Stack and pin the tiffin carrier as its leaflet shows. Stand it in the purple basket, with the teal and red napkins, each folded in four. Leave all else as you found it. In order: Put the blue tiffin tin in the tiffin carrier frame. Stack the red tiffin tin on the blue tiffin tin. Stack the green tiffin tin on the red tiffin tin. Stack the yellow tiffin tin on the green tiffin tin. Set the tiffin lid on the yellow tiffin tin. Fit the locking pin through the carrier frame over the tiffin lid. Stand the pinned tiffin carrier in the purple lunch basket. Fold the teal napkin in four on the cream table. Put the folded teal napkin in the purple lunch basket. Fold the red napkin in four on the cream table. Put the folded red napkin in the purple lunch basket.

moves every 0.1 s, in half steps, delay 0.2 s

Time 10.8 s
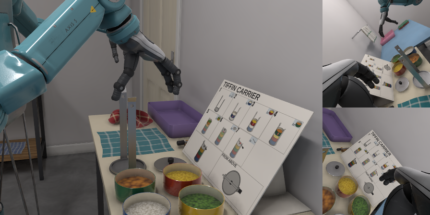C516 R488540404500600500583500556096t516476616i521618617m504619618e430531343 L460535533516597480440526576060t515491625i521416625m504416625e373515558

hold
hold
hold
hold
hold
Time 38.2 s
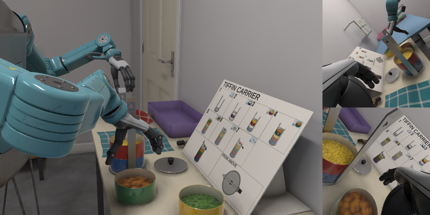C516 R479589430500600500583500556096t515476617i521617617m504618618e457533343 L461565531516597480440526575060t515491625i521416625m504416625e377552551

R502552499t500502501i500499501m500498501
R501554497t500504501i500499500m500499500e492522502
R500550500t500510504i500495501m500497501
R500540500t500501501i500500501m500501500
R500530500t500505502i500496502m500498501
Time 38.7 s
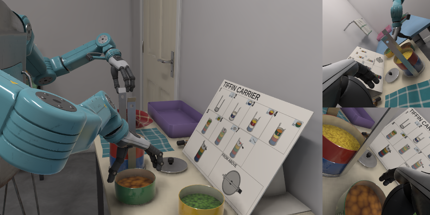C516 R479601429500600499583501556096t515479617i521616617m504617619e455538343 L461565531516597480440526575060t515491625i521416625m504416625e377552551

R500518500t500513504i500490504m500495501
Rt500496498i500499500m500499501
Rt500498499i500501500
Rt500504501i500498501m500499500
Rt500518505i500489504m500494501
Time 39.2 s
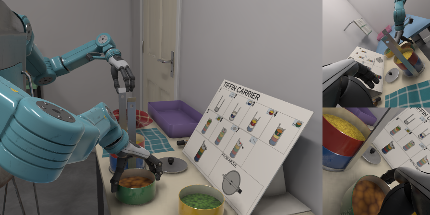C516 R479607429500600500583501556096t515483619i521612619m504615620e454542344 L461565531516597480440526575060t515491625i521416625m504416625e377552551

Rt501523505i499485505m500491502
Rt501521504
Rt501522503i499485504m500495502
Ri499484504
Rm500495501
hold
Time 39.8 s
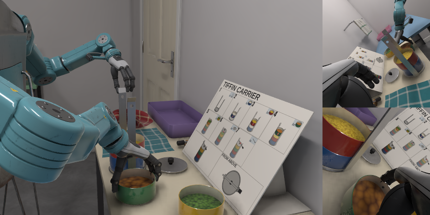C516 R479606429500600499583501556096t515489622i521609621m504608622e454542344 L461565531516597480440526575060t515491625i521416625m504416625e377552551

Rt500522503m500496501
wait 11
R500480500
R500454500
R501422502e516458492
R501400502e519446492
R501390502e519442492
R500388500e518440495
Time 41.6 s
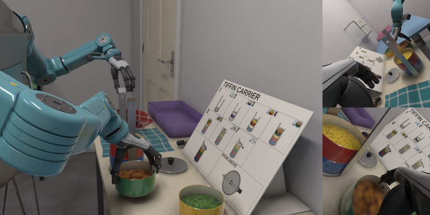C516 R479595429500600500583500556096t515490622i521609621m504608622e456534342 L461565531516597480440526575060t515491625i521416625m504416625e377552551

R500388500e516436496
R501388502e513436500
R501386502e511436499
R499388503e509436504
R498390513t500520502i499482505m500494501e510436515
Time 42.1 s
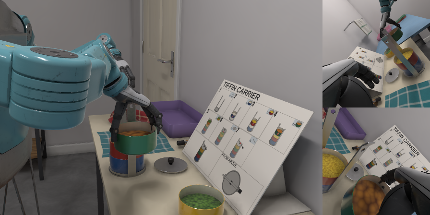C516 R479568429500600500583500556096t515491623i521610621m504608622e460521342 L461565531516597480440526575060t515491625i521416625m504416625e377552552

R495396525e512440532
R488418554e516448561
R480444583e519460587
R476474601e515476603
R475496603e508488606
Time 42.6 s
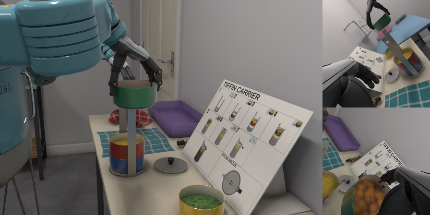C516 R478541435500600500583501556096t515492623i521611620m504609622e463506349 L461565531516597480440526575060t515491625i521416625m504416625e377552552

R476506601t499518502i499479506e501492601
R476508592
R483506570
R488504547
R494502523
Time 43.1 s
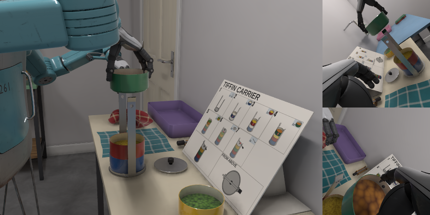C516 R472539462499600499583501556096t515492623i521612620m504610622e465502376 L461565531516597480440526576060t515491625i521416625m504416625e377552552

Rt499517501m501491501
R502498499502500499500
hold
hold
hold
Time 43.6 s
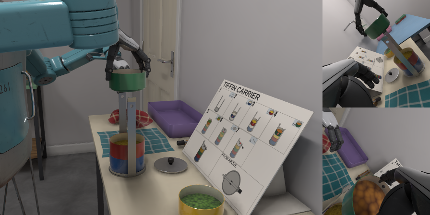C516 R470540468500600500583500556096t516493624i522612620m504610622e464502382 L461565531516597480440526575060t515491625i521416625m504416625e377552551

R495518498501500502500
R493536495
R495552494t498515501m502490501
R498560496
R498574501e502538495
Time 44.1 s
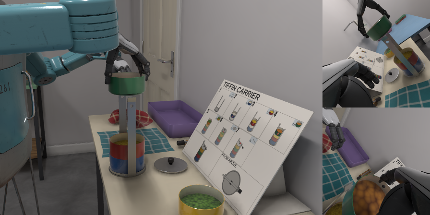C516 R469544468499600500583501556096t516493624i522612620m504611622e464504382 L461565531516597480440526575060t515491625i521416625m504416625e377552551

R500586500e500544496
R500592500e498550496
R500590500e496550497
R500574500e496540497
R499554498e496530497
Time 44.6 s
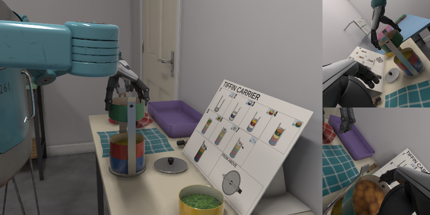C516 R469567467499600500583501556096t515493624i522612620m504611622e464518381 L461565531516597480440526575060t515491625i521416625m504416625e377552551

R499538498t498515501i497477506m502490502e496522497
R500528500e497516499
R500522500e497512499
R498518501e498510501
R500512500e499506498
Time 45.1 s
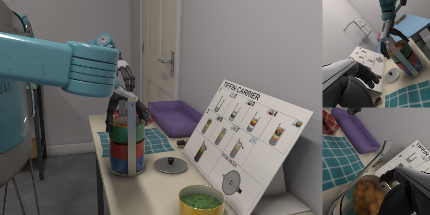C516 R469580467499600500583501556096t515493624i522612620m505611622e463524381 L461565531516597480440526575060t515491625i521416625m504416625e377552551

Re500502500
R499504498501500502500
hold
hold
R500506500498500501500t498510501i498483505m501492501
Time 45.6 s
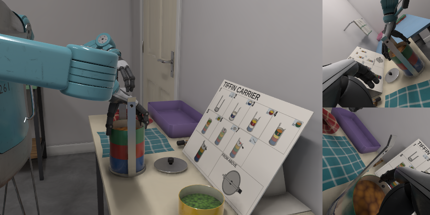C516 R469582467499600501583500556096t515493624i522612620m505611622e463525381 L461565531516597480440526575060t515491625i521416625m504416625e377552551

Rt499503500i499494502m500497500
R499506498t500499500i500501500m500501500
Ri500501499m500502499
Rt500499500i500501499m501502499
Rt500499501i500501499m500503498
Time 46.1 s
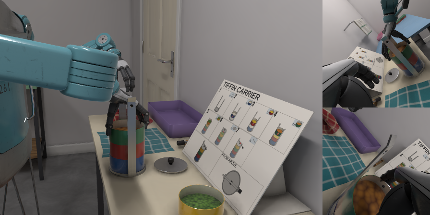C516 R469582467499600501583500556096t515490623i522614619m504612622e463525381 L461565531516597480440526575060t515491625i521416625m504416625e377552551

Rt500496499i500505496m500506496
Rt500487494i499507494m500507495
Rt501488494i499507495m500504498
Ri499502499m500500501
Rt501499499i500498502m500497502
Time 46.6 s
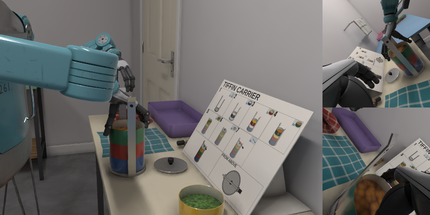C516 R469582467499600501583501556096t515481620i522620614m504619617e463525381 L461565531516597480440526575060t515491625i521416625m504416625e377552551

Rt500503501i500495504m500496503
Ri500495504m500496503
Rt500503501i500495504
Ri500495503m500499501
Rt500501500
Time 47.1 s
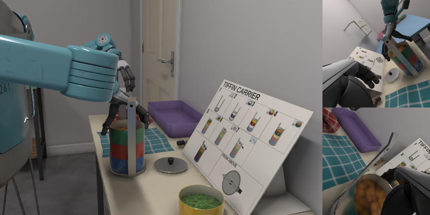C516 R469582467499600501583501556096t516478618i521619617m504616620e463525381 L461565531516597480440526575060t515491625i521416625m504416625e377552552

Ri500496502
Rt501500500
R500498500t499499499m500501499
R500482500
R500460500t499497499i500499500m500502498
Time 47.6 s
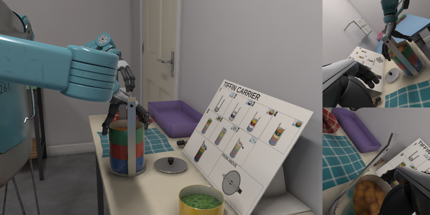C516 R469582467499600501583500556096t516480618i521615619m504615621e463525381 L461565531516597480440526575060t515491625i521416625m504416625e377552552

R502432499i500501499
R504414495t500498499i500504497m500503498e508448494
R517412480t499498499
R532422463
R549450443t500499499
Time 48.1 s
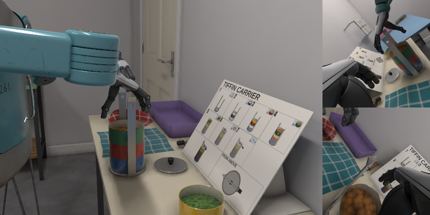C516 R470567466499600501583500556096t515477617i521616618m504618619e464518380 L461565531516597480440526575060t515491625i521416625m504416625e377552551

R562480429
R568502424
R567516424e495504421
R565530425499500498500
R564538428
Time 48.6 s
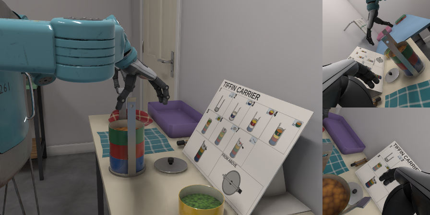C516 R486559447499600501583501556096t515476616i521617617m504619618e465513359 L461565531516597480440526575060t515491625i521416625m504416625e377552551

R560546430
R559550431
R560552433
R560552433
R560554433e485516467
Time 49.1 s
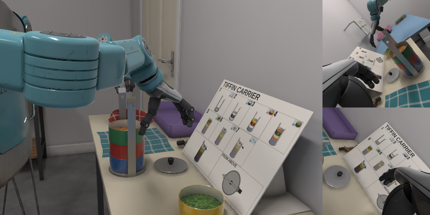C516 R503571428499600501583500556096t515476616i521617617m504619618e461519344 L461565531516597480440526575060t515491625i521416625m504416625e377552552

R558554434e486514473
R555548437499500498500e489514479
R547544444
R536534456
R524522472
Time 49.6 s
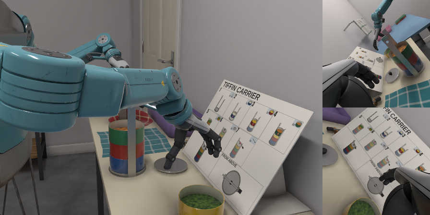C516 R516584412500600500583500556096t515476616i521617617m504619618e458523338 L461565531516597480440526575060t515491625i521416625m504416625e377552551

R511510487
R504504495
hold
hold
R501516502
R501532502i500501499
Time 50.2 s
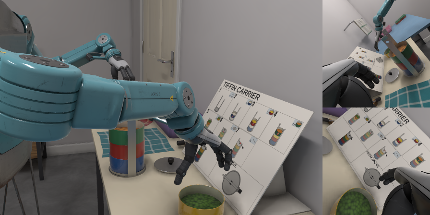C516 R521588407500600500583500556096t515476616i521617617m504619618e457525337 L461565531516597480440526575060t515491625i521416625m504416625e377552552

R501546502i500500501m500499500
R501552502t500501501i500499501m500498501
R501554502t500503501i500499500
R500550500t500510504i500495501m500496501
R500542500t500502501i500498501m500498501
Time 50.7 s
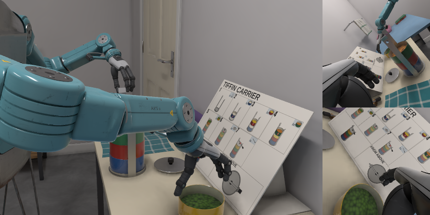C516 R521598407500600500583500556096t515476617i521617617m504617619e457531340 L461565531516597480440526575060t515491625i521416625m504416625e377552552

R500530500t500505502i500496502
R500518500t501513504i500491504m500496501
Rt501523506i499485505m500492502
Rt500494498i500505498m500502500
Rt500497499i500504499m500502500
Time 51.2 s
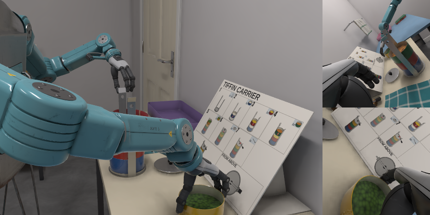C516 R521606407500600500583500556096t515485620i521611620m504614620e456535342 L461565531516597480440526575060t515491625i521416625m504416625e377552552

Rt500506502i500496501m499500500
Rt500522504i500486504m500492502
Rt500524504i500485504m500491502
R500500500t501522503i499487504m500493502
Ri499486504
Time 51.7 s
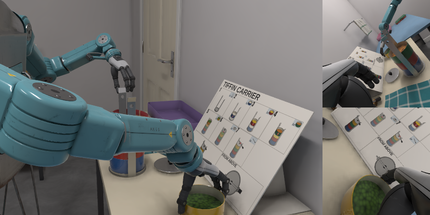C516 R521607407500600500583500556096t515489622i521609620m504610621e456535342 L461565531516597480440526575060t515491625i521416625m504416625e377552552

hold
Rt501521503
hold
R500498500
R500480500e504484495
R500458500e506472490
R497428506
R490410512
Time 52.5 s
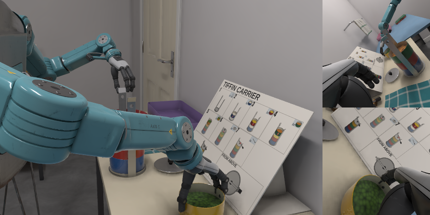C516 R521602407500600500583500556096t515490622i521609620m504608622e457532341 L461565531516597480440526575060t515491625i521416625m504416625e377552552

R483400523
R475400529
R470402534e509452500
R469404536e510450506
R469404539e511452512
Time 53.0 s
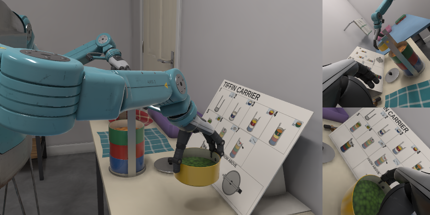C516 R516580413500600500583500556096t515490622i521609620m504608622e458523338 L461565531516597480440526575060t515491625i521416625m504416625e377552552

R469404539e510452515
R469406539e510452519
R465408541e509452522
R458418549
R450428560
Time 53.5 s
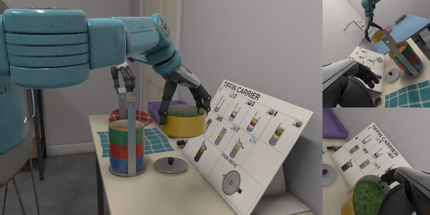C516 R508555423500600500583500556096t515490622i521609620m504608622e460511341 L461565531516597480440526575060t515491625i521416625m504416625e377552552

R443446568
R435464575
R433482578
R432492581i499485504m501495501e508480571
R432498581e504480577
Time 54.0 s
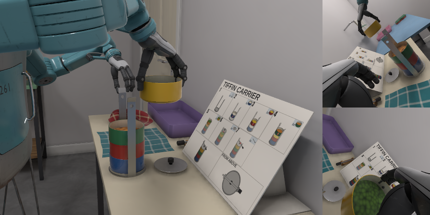C516 R493540440500600500583500556096t515490622i521609620m504608622e463501352 L461565531516597480440526575060t515491625i521416625m504416625e377552552

R433500578
R435500575
R441498569
R455498553
R470498534
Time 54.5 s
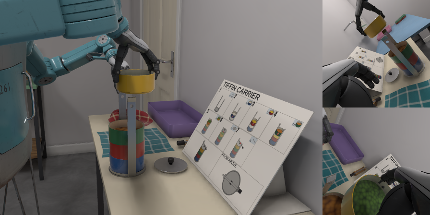C516 R474540463500600500583500556096t516491623i521610620m504608622e464497377 L461565531516597480440526575060t515491625i521416625m504416625e377552552

R486498516
hold
hold
Rt499519502i499483505m500493501
R499502498
R498518496497500499500
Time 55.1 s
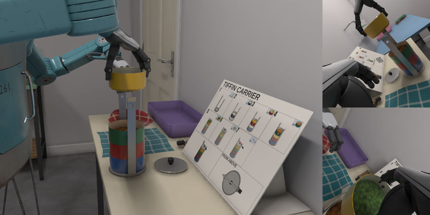C516 R470540468500600500583500556096t516492623i521611620m504609622e463497382 L461565531516597480440526575060t515491625i521416625m504416625e377552552

R495536496496500500500i499480505
R495552498
R497560499e503524501
R500572500
R502578499
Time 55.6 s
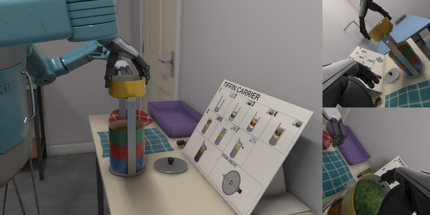C516 R469549467500600498583501556096t516492623i522612620m504610622e464501382 L461565531516597480440526575060t515491625i521416625m504416625e377552552

R500570500t498517502m501491502
R499552498
R497536499
R500526500
R500522500
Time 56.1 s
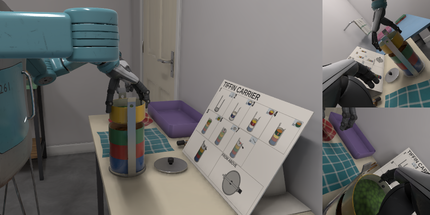C516 R470565467500600498583501556096t515492623i522612620m505610622e464510382 L461565531516597480440526575060t515491625i521416625m504416625e377552551

R500518500
R500512500
hold
Rt500517501
hold
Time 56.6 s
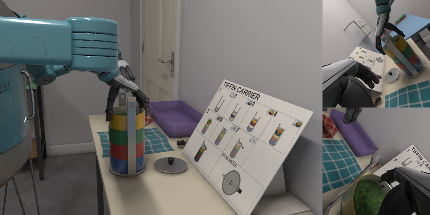C516 R470571467500600498583501556096t515492623i522611620m505610622e464513383 L461564531516597480440526576060t515491625i521416625m504416625e377552551

Rt500512502i498485505m500494501
Rt500503501i499495502m500498500
Rt500499500i500499500m500500499
Rt500499500i500500499m500501499
R499506498t500499500i500501499m500502499
Ri500502499m500503499
Rt500496499i500506496m500506497
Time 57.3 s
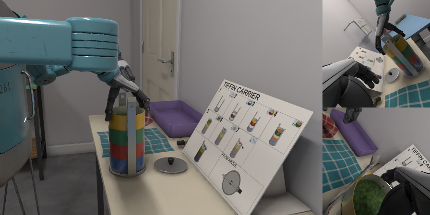C516 R470571467499600498583502556096t515488623i522613619m504611621e464513383 L461565531516597480440526575060t515491625i521416625m504416625e377552551

Rt501490495i500509493m500506496
Rt501490494i499509494m500504498
Rt501494496i499504498m500500501
Rt500500499i499499502m500498502
Rt501502501i500496504m500496503
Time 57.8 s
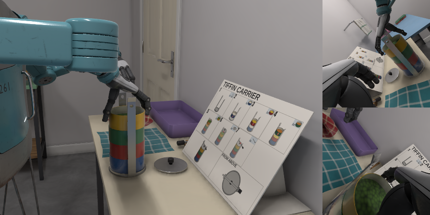C516 R470571467500600498583501556096t515479619i522623612m504618618e464514383 L461565531516597480440526575060t515491625i521416625m504416625e377552551

Ri500495504
Ri500495503
Ri500496503
Ri500496503
R500496500i500496503 L501502497
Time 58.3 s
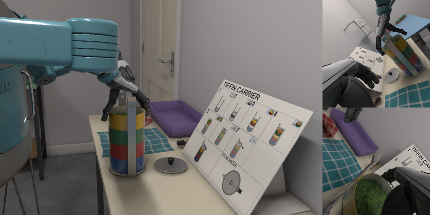C516 R469571467500600498583501556096t517479618i521618616m504614621e464514382 L461565531516597480440526575060t515491625i521416625m504416625e377552551

R500478500e501480502 L511508483503504501500t500496500i500503500m500501500
R500456496t499500500m500499500 L527516465504508503500t500498500m500502500
R503438471511496499500t499501500i500496501m500498500 L543526444506510503500t500495500i500504500
R508430442521490498500t499506502i500494502m500496501 L553536429508514503500t500487499i500509500m500505500
R512436419529488496500t499500500i500498501m500498501 L560538417509516504500t500499500i500501500m500501500
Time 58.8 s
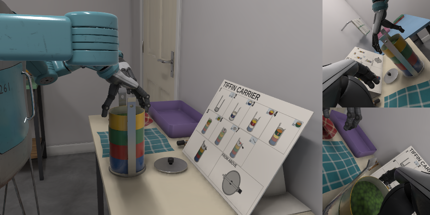C516 R469565466500600499583501556096t516480619i521614620m504614621e465509378 L465567526514597481442523578056t516489625i521418625m504417625e382551552

R512450410533486494500t499500500i500501500m500501500e489504345 L564540415509516504500t500492499i500506500m500505500
R512468406534486496500t500508503i500495502m500497501e470518340 L565540416509516504500t500504500i500498500m500502500
R512480403534486496500t500503502i500497502m500497502e450532341 L562540416508518503500t500501500i500501500m500502500
R512506403534484496500t501502502e430548345 L561540414508518503500i500499500m500501500
R513534408534484496500t500502500m500499500e414556362 L563542413509516504500t500499500i500502500m500503500
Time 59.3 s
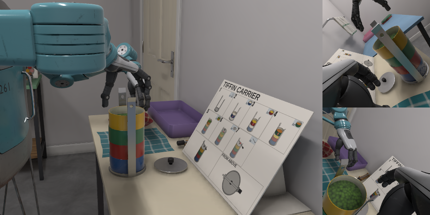C516 R472551445503596528575479563096t515485621i521609622m504611622e459511339 L480578505507599488454514588045t515482624i521423625m504422625e405555544

R511564417534486496500t500514503i500492502m500495501e408562390 L564540415511516503500t500495500i500503500m500502500
R509586427532488497500t500502502i500497502m500497502e414560418 L563540417509516504500t500498500i500502500m500502500
R508598437528488497500t500500501m500500501 L558538422508516503500t500495500i500503500m500502500
R507600444528490497500t500492498i500501500 L552536427508514503500t500489498i500508499m500505499
R507598449526490498500t500500501i500498501m500498501 L540528443505510502500t500499500i500501500m500501500
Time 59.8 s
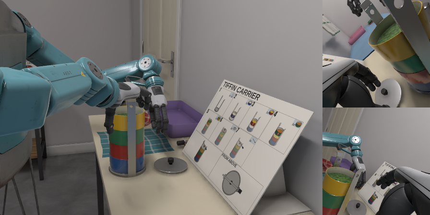C516 R475562426503585553566459563096t515493624i521604624m504606624e441524314 L495588484502600495467505594041t515481624i521425625m504424625e423557529

R505590454523490497500t500500501 L528518463504506500500m500501500
R505568466519492497500m500497501 L514508484
R501546477512496498500i500501500 L504502495500502500500
R501522488
L500500500500500500500t500501500
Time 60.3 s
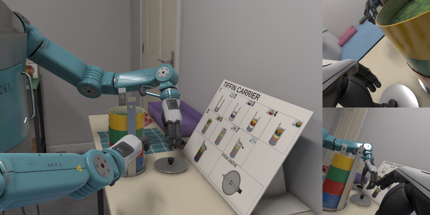C516 R476587412499570571559443557096t515489623i521603625m504604626e429538310 L504595471500600500475500597037t515479624i521427625m504427625e435555516

hold
hold
hold
hold
L499522503
L499542503
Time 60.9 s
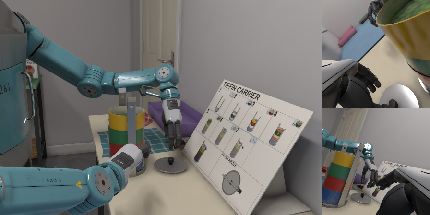C516 R476588412499570572558442557096t515490624i521603625m504604626e428539310 L504595471500600500475500597038t515479624i521427625m504427625e435555516

L499552503t500495500i500503500m500501500
L501552502t500498500i500502500m500502500
L500546500t500497500i500502500m500501500
L500534500t500491498i500506499m500504499
L500518500t500498500i500501500m500501500
